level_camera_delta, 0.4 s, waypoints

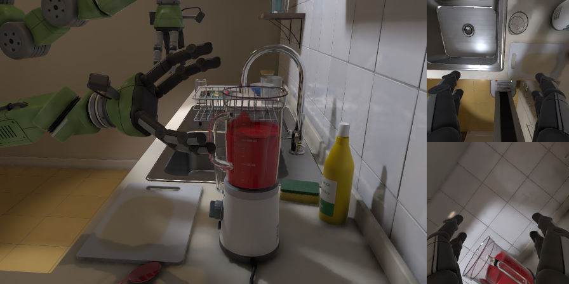R -12 99 480, 94 -17 -29, -6 77 -63, 122, tips 18 -69 147, 18 69 147, -18 69 147, -18 -69 147. L -110 104 912, 0 100 0, -9 0 -100, 126, tips 18 74 147, 18 -74 147, -18 -74 147, -18 74 147. Camera 419, 0 33 95, 100 0 0

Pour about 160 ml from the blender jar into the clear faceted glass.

R481521528449461501499t500501499i500500499m500500499r500500499 L500500500500500500500
